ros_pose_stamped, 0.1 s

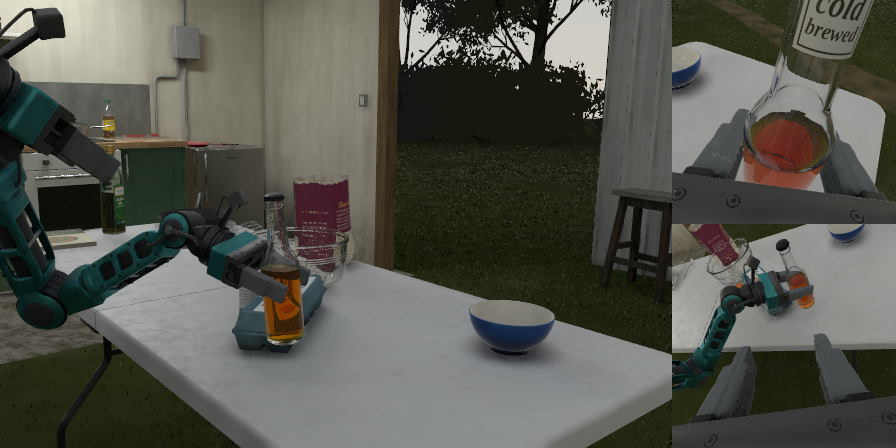R 353 -10 371, 31 78 -54, 84 -49 -22, 56. L 529 263 160, 91 -27 -32, -32 -94 -11, 64. Camera 713 -702 434, -12 98 -18, 99 12 1
right_pose: {position: {x: 0.3527, y: -0.0103, z: 0.3708}, orientation: {x: -0.786, y: -0.393, z: -0.358, w: 0.317}}
right_gripper: {position: 0.0560}
left_pose: {position: {x: 0.5288, y: 0.2628, z: 0.1600}, orientation: {x: 0.796, y: -0.166, z: 0.580, w: 0.050}}
left_gripper: {position: 0.0639}

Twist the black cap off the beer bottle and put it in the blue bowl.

right_pose: {position: {x: 0.3795, y: 0.0318, z: 0.3623}, orientation: {x: -0.848, y: -0.266, z: -0.322, w: 0.328}}
left_pose: {position: {x: 0.5387, y: 0.2671, z: 0.1728}, orientation: {x: 0.773, y: -0.231, z: 0.591, w: 0.019}}
left_gripper: {position: 0.0542}
